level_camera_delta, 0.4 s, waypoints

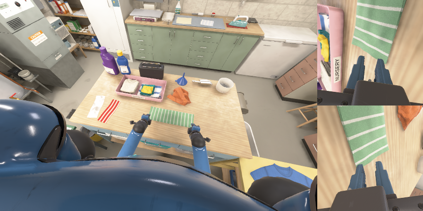R 265 789 297, 16 70 70, 16 -72 68, 22. L -86 791 382, 16 70 70, -16 72 -68, 22. Base. Camera 851, 0 85 53, 100 0 0

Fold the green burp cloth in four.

R500500501500500500500 L500500502 B500500500
